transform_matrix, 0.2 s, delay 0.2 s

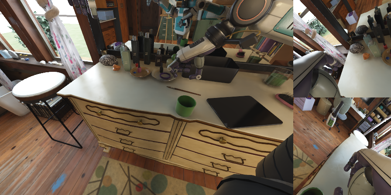R 349 -323 1052, 0 0 -100, 64 77 0, 20, tips 17 21 105, 17 76 105, 6 36 86, -9 31 78, -19 32 70. L 577 -105 1239, 0 0 -100, -100 0 0, 93, tips 15 10 122, 21 -103 119, 4 -105 123, -13 -106 119, -28 -102 98. Camera 132 -42 1263, 63 -37 -68, -51 -86 0
right matrix: -0.769 0.640 0.002 0.349 0.640 0.769 -0.001 -0.323 -0.003 0.001 -1.000 1.052; gripper: 0.020; thumb: 0.017 0.021 0.105; index: 0.017 0.076 0.105; middle: 0.006 0.036 0.086; ring: -0.009 0.031 0.078; little: -0.019 0.032 0.070
left matrix: 0.001 -1.000 -0.001 0.577 -1.000 -0.001 0.000 -0.105 0.000 0.001 -1.000 1.239; gripper: 0.093; thumb: 0.015 0.010 0.122; index: 0.021 -0.103 0.119; middle: 0.004 -0.105 0.123; ring: -0.013 -0.106 0.119; little: -0.028 -0.102 0.098

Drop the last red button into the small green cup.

right matrix: -0.769 0.639 0.003 0.350 0.639 0.769 -0.001 -0.322 -0.002 0.001 -1.000 1.052; index: 0.017 0.075 0.105; ring: -0.008 0.031 0.077; little: -0.018 0.033 0.070
left matrix: 0.002 -1.000 -0.002 0.578 -1.000 -0.002 0.000 -0.103 0.000 0.002 -1.000 1.238
